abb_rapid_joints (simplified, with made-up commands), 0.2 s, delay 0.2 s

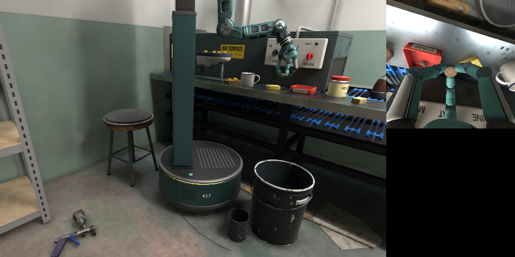R joints 10 -2 103 -19 -68 -118, 443 -62 781, 22 22 -95, -46 88 10, 22, tips 0 -19 152, 17 10 151, -17 10 152. Torso joints 703. Base. Camera -197 -1219 910, 11 93 -35, 99 -11 3
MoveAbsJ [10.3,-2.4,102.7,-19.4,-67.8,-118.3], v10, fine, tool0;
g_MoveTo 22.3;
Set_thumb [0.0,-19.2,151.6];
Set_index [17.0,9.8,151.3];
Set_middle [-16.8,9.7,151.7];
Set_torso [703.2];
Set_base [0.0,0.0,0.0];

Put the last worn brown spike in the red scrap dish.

MoveAbsJ [13.1,11.1,85.6,-21.3,-69.7,-106.6], v400, fine, tool0;
g_MoveTo 7.2;
Set_thumb [0.0,-13.2,148.9];
Set_index [9.1,3.8,147.3];
Set_middle [-8.7,2.7,147.6];
Set_base [0.3,0.0,0.0];
